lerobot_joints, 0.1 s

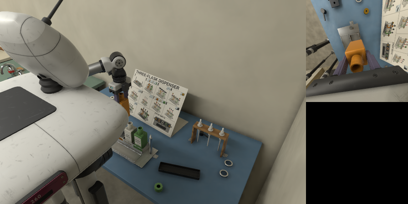R joints -91 106 67 119 64 102 57, 572 176 264, 0 0 -100, 100 -1 0, 51. Torso joints 627. Base. Camera -49 -482 852, 67 49 -56, 59 -81 -1
{"j1.pos": -91.3, "j2.pos": 106.0, "j3.pos": 66.6, "j4.pos": 119.1, "j5.pos": 64.2, "j6.pos": 101.9, "j7.pos": 56.5, "grip.pos": 47, "t1.pos": 626.9, "forward.pos": 0.0, "left.pos": 0.0, "turn_left.pos": 0.0}

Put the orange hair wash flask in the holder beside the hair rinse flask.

{"j1.pos": -94.7, "j2.pos": 104.0, "j3.pos": 71.4, "j4.pos": 122.7, "j5.pos": 68.2, "j6.pos": 98.2, "j7.pos": 58.6, "grip.pos": 38, "t1.pos": 627.3, "forward.pos": 0.1, "left.pos": 0.1, "turn_left.pos": 0.0}
